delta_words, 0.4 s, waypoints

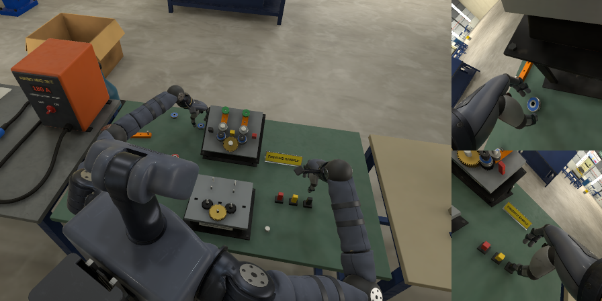R 328 804 587, 0 100 0, 4 0 100, 48, tips 15 15 124, 24 78 126, 6 78 125, -10 40 65, -21 39 59. L -85 904 997, 0 100 0, -81 0 -59, 48, tips 15 -15 125, 24 -78 125, 7 -79 125, -10 -40 66, -21 -39 59. Base. Camera 938, 3 74 67, 100 -4 0

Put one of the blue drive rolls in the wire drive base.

R right 0 open 1t500499500i500501500m500500500r500500500l501500499 L right 2 down 19 tipaway 0 open 1t500500500i500500500m500500500l499500500 B501500500
